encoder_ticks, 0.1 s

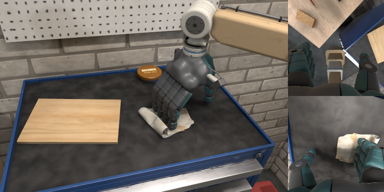R joints 1 62 97 59 -96 -52, 386 -564 993, -2 -6 -100, 53 85 -6, 140, tips 0 -84 181, 43 81 184, 14 81 184, -14 81 184, -43 81 184. L joints 74 -7 41 10 -108 117, 655 -25 1133, 0 0 -100, 0 -100 0, 156, tips 0 97 180, 43 -93 183, 14 -93 183, -14 -93 183, -43 -93 183. Torso joints 674. Camera 230 3 1456, 38 -70 -61, -87 -50 4
2062,2755,3154,2721,958,1459,140,0,-84,181,43,81,184,14,81,184,-14,81,184,-43,81,184,2885,1968,2510,2157,817,3376,156,0,97,180,43,-93,183,14,-93,183,-14,-93,183,-43,-93,183,674

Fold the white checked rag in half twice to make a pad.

2069,2749,3150,2713,946,1462,140,0,-84,181,43,82,184,14,82,184,-14,82,184,-43,82,184,2885,1968,2509,2157,818,3376,156,0,97,180,43,-93,183,14,-93,183,-14,-93,183,-43,-93,183,674
